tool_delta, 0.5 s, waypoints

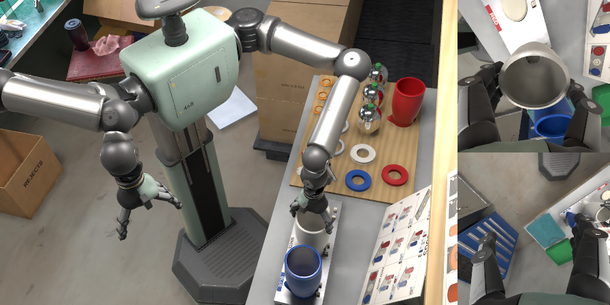R -313 933 601, -1 100 1, 78 0 62, 126, tips 0 -75 145, 23 74 147, 0 74 147, -23 74 147. L 109 1304 788, 0 100 0, 72 0 -70, 106, tips 0 63 145, 23 -56 147, 0 -60 147, -23 -56 147. Base. Camera 2300, -10 76 64, 99 12 0

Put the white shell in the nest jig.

R500500500500500500500 L500500512500500500485t500469501i500514500m500522501r500517500 B500500500
